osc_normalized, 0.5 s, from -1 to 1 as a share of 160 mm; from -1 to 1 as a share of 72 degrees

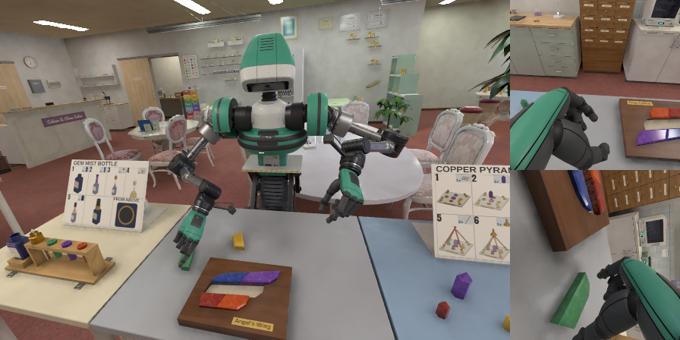R 513 -226 44, 16 -54 -83, 96 29 0, 66, tips 15 -8 124, 14 102 125, 6 44 74, -10 40 66, -22 40 59. L 487 224 213, 21 -57 -80, -94 -35 0, 23, tips 15 -21 124, 15 -73 125, 7 -44 74, -10 -40 66, -21 -39 60. Base. Camera 1053 173 579, -90 -23 -38, -22 97 -7

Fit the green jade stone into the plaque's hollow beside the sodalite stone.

[0.003, -0.009, -0.118, 0.007, -0.004, -0.004, -0.12, 0.001, 0.069, 0.009, 0.004, -0.057, 0.011, -0.001, 0.000, -0.016, 0.000, -0.001, -0.009, 0.001, 0.000, -0.013, 0.000, 0.000, 0.000, 0.000, 0.000, 0.000, 0.52, 0.000, 0.000, 0.000, 0.000, 0.000, 0.000, 0.000, 0.000, 0.000, 0.000, 0.000, 0.000, 0.000, 0.000, 0.000, 0.000, 0.000, 0.000]
